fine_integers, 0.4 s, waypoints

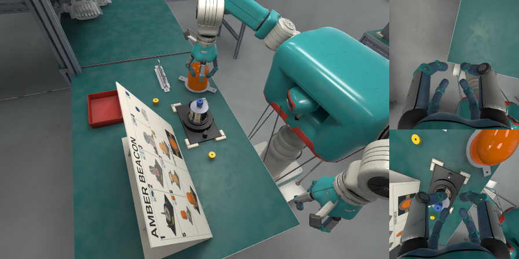R 432 -233 934, 0 -1 -100, -88 47 -1, 35, tips 0 -26 123, 22 0 122, 0 22 122, -22 0 122. L 400 289 931, -1 1 -100, 81 -58 -1, 36, tips 0 25 123, 25 0 123, 0 -25 123, -25 0 123. Camera 733 271 1398, -30 -51 -81, -90 42 7
43186,-23275,93441,16202,-26910,139,3547,0,-2643,12256,2238,0,12231,0,2244,12245,-2217,0,12236,40027,28856,93124,-27849,-14336,42,3621,0,2484,12325,2475,0,12290,0,-2478,12344,-2461,0,12324

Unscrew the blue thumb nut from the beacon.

44993,-19210,93416,5478,-30916,49,3587,0,-2547,12299,2466,0,12307,0,2452,12322,-2523,0,12313,40030,28864,93123,-27853,-14338,48,3594,0,2485,12329,2486,0,12286,0,-2469,12349,-2477,0,12332
